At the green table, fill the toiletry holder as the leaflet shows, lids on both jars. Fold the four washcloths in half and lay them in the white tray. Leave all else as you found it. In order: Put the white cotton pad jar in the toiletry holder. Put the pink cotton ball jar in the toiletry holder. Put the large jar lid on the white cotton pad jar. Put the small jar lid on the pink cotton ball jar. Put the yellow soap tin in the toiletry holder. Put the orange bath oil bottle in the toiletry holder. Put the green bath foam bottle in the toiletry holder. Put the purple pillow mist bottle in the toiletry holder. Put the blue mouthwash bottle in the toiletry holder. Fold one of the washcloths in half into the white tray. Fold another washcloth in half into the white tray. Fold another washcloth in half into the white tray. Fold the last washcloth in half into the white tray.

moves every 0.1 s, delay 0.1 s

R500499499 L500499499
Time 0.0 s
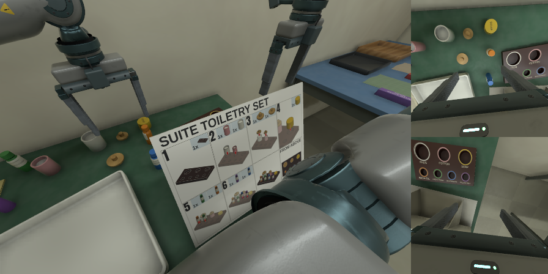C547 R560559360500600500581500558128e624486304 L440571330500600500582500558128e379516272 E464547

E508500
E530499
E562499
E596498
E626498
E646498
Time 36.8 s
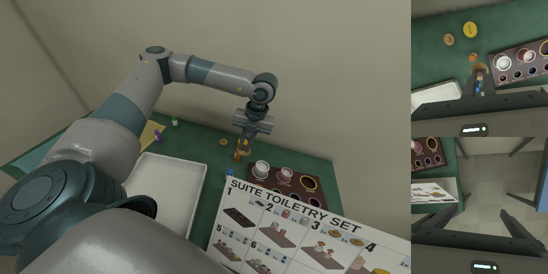C546 R643559218500600500582500443128e612486139 L546615342499600500592501461017e468542373 E534546

L552506474
L541515479
L525521487
L512521494
L503514498
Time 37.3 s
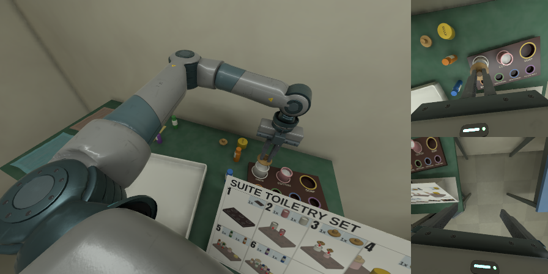C546 R643559218500600500582500443128e612486139 L562620334499600500592501461017e485545370 E534546

L500507499
hold
hold
hold
hold
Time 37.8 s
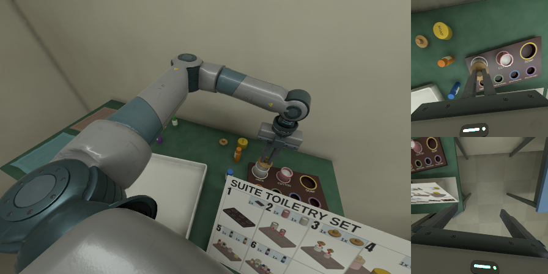C546 R643559218500600500582500443128e612486139 L562622334500600500592500461017e485547370 E534546

L498504500
L498509500
L498513500
L499512500
L499510500
L499508499
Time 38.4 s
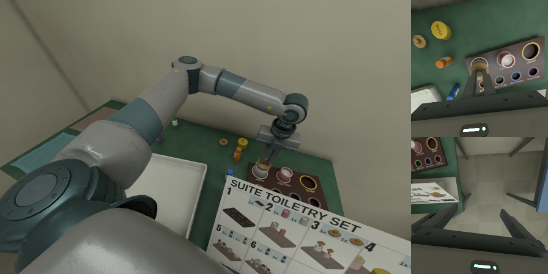C546 R643559218500600500582500443128e612486139 L562627334500600500592500461017e486550370 E534546

L499507499
L499506500
L499506500
L499506500
hold
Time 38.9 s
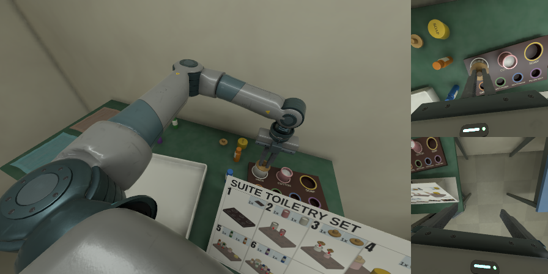C546 R643559218500600500582500443128e612486139 L562629334500600500592500461017e486551370 E534546

hold
hold
L498505500
L498506499
L498508499
L498510499
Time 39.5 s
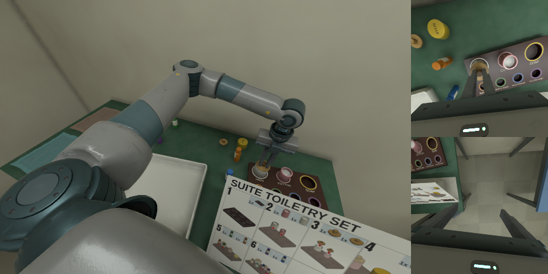C546 R643559218500600500582500443128e613486139 L563629334500600500592500461017e486552370 E534546

L498511500
L498512500
hold
hold
L498509500
